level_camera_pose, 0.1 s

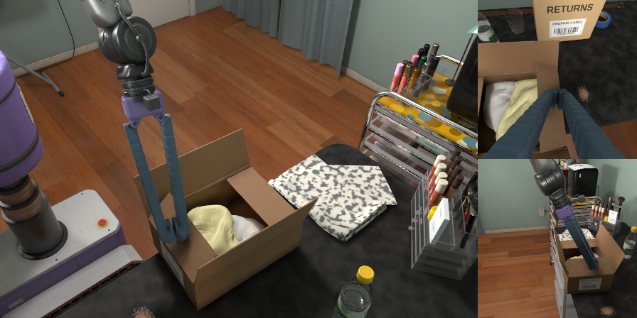R -139 764 553, 18 88 -44, -92 -1 -39, 0. Camera 949, 1 70 71, 100 -1 0
R465691388518588456408499461000

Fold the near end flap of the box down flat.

R470695392518588456408500461000
